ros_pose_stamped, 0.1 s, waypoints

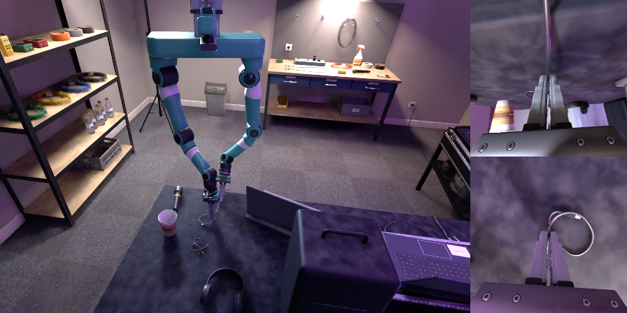R 296 0 26, 32 4 -95, -35 -93 -15, 4. L 155 52 23, 66 -20 -72, 30 96 0, 4. Base. Camera 1301 -33 1097, -82 11 -56, 12 99 3
right_pose: {position: {x: 0.2963, y: 0.0000, z: 0.0258}, orientation: {x: -0.969, y: 0.187, z: -0.155, w: 0.049}}
right_gripper: {position: 0.0039}
left_pose: {position: {x: 0.1545, y: 0.0517, z: 0.0226}, orientation: {x: 0.139, y: 0.917, z: -0.055, w: 0.370}}
left_gripper: {position: 0.0039}
base: {forward: 0.0000, left: 0.0000, turn_left: 0.000}

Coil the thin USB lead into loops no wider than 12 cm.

right_pose: {position: {x: 0.2985, y: -0.0009, z: 0.0267}, orientation: {x: -0.962, y: 0.257, z: -0.070, w: 0.061}}
right_gripper: {position: 0.0000}
left_pose: {position: {x: 0.1575, y: 0.0578, z: 0.0263}, orientation: {x: 0.138, y: 0.917, z: -0.057, w: 0.371}}
left_gripper: {position: 0.0000}
base: {forward: 0.0000, left: -0.0005, turn_left: 0.000}
